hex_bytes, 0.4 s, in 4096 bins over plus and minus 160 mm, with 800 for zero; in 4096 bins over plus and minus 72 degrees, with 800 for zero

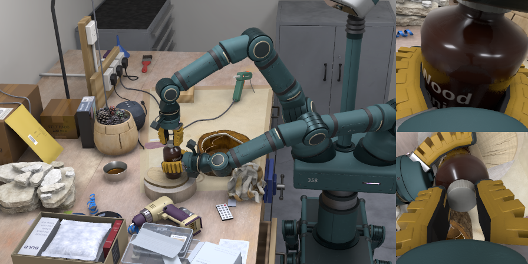R -138 1015 1720, 0 100 0, -93 0 38, 24. L -152 1099 1725, -94 9 34, 34 -1 94, 58. Camera 2120, -2 50 87, 100 4 0

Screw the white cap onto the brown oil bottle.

8008008008047F67F77F280080080080080080014A
